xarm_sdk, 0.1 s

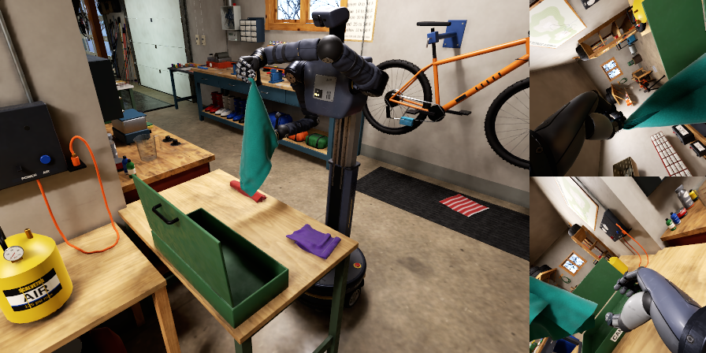R 446 -129 350, 76 64 -9, 64 -77 0, 46, tips 15 16 124, 21 77 125, 4 78 125, -13 79 122, -27 80 110. L 596 26 700, 40 90 -18, -92 40 0, 0, tips 15 -48 123, 24 -55 127, 3 -45 124, -12 -47 122, -28 -49 109. Base. Camera 1371 953 926, -59 -66 -46, -74 68 -2
right.set_servo_cartesian([445.6, -128.9, 349.7, 178.8, -84.7, 41.3])
right.set_gripper_position(407)
right.move_thumb(14.8, 16.4, 124.4)
right.move_index(21.1, 77.4, 125.3)
right.move_middle(4.0, 77.5, 125.0)
right.move_ring(-12.9, 78.6, 121.9)
right.move_little(-27.3, 79.8, 109.5)
left.set_servo_cartesian([595.8, 26.3, 700.2, 179.6, 79.6, -114.1])
left.set_gripper_position(0)
left.move_thumb(14.9, -47.7, 123.1)
left.move_index(23.7, -54.6, 126.9)
left.move_middle(2.9, -44.9, 124.0)
left.move_ring(-12.3, -46.6, 121.9)
left.move_little(-27.6, -48.9, 109.0)
base.move(0.0, 0.0, 0.0)

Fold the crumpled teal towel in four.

right.set_servo_cartesian([445.7, -129.1, 349.8, 178.7, -84.7, 41.4])
right.set_gripper_position(410)
right.move_thumb(14.9, 16.2, 124.4)
right.move_index(21.0, 77.5, 125.3)
right.move_middle(4.1, 77.6, 124.9)
right.move_ring(-12.8, 78.7, 122.0)
right.move_little(-27.3, 80.0, 109.5)
left.set_servo_cartesian([595.6, 26.1, 700.3, 179.4, 79.7, -114.3])
left.move_thumb(19.2, -73.3, 108.4)
left.move_index(18.7, -31.1, 116.2)
left.move_middle(4.7, -39.0, 121.1)
left.move_ring(-12.3, -47.4, 121.9)
